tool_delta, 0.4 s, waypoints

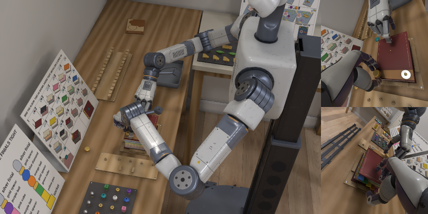R 16 1255 1383, -4 98 -17, -25 -18 -95, 41, tips 15 8 117, 15 86 118, 6 43 74, -10 40 66, -21 39 60. L -55 1235 1244, 0 100 -1, 33 -1 -94, 28, tips 15 -25 124, 24 -69 125, 7 -68 125, -10 -40 64, -22 -40 58. Base. Camera 1325, 4 66 75, 100 -6 0

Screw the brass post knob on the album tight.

R500500500500500500499t500500500i500500500m500500500r500500500l500500500 L501499500501500397501t500500500i500499500m500500500r500500501l501500502 B500500500
